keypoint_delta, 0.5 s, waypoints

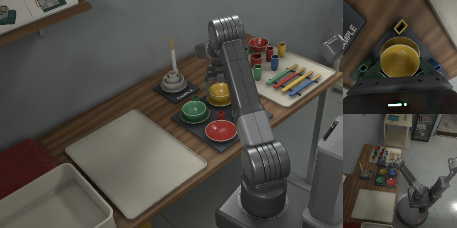R 109 1082 1460, 0 100 0, 100 0 0, 101. Base. Camera 1155, -7 63 77, 99 11 0

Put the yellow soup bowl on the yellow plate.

R501509499508500502489501503
